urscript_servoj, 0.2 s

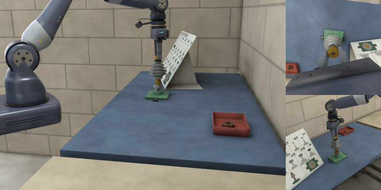R joints 8 46 55 0 79 -166, 622 -76 190, 1 0 -100, 37 93 0, 34. Torso joints 472. Base. Camera -176 -1168 382, 53 81 -27, 84 -55 -1
servoj([0.1363, 0.7956, 0.9551, 0.0013, 1.3836, -2.8951])
rq_move(176)
set_torso([0.472])
set_base([0.000, 0.000, 0.0000])

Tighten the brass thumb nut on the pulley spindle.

servoj([0.1361, 0.7941, 0.9598, 0.0005, 1.3773, -2.5938])
rq_move(255)
